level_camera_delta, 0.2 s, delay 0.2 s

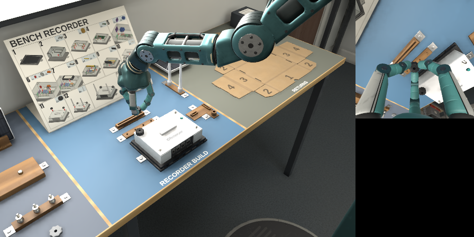R -123 614 769, 0 100 0, 83 0 -56, 18, tips 0 -18 152, 15 8 152, -15 8 152. Base. Camera 1486, 0 65 76, 100 -1 0

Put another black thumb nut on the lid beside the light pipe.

R534490499500529500485t500509496i491492495m509491495 B500500500
